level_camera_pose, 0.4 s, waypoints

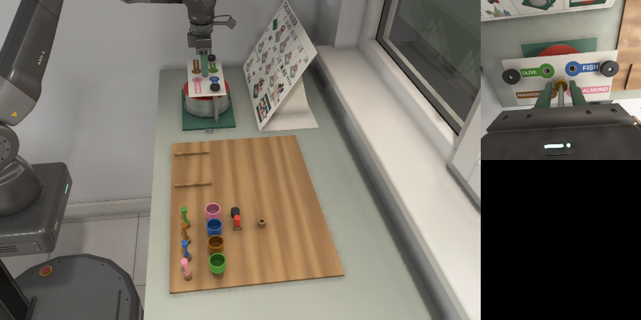R -110 620 1143, 0 100 0, 12 0 -99, 35. Base. Camera 773, 0 66 75, 100 0 0
R473655536500600500512500401035 B500500500

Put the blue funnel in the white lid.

R473634534500600500512500401035
